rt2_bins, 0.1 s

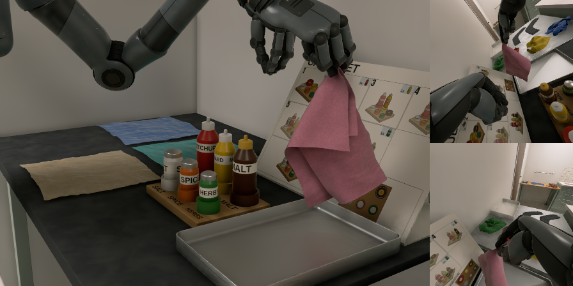R 691 149 290, 31 43 -85, 81 -59 0, 0, tips 13 44 121, 24 52 122, 6 45 63, -14 43 56. L 550 352 260, 0 1 -100, -91 42 0, 0, tips 16 -38 122, 24 -51 124, 6 -49 124, -13 -41 59. Base. Camera 750 -622 390, -29 91 -28, 95 31 1

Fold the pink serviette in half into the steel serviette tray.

0 130 130 128 130 127 127 254 128 128 128 128 128 128 128 128 128 128 128 128 127 129 128 128 128 128 255 129 120 126 127 132 126 128 132 126 128 128 128 128 128 128
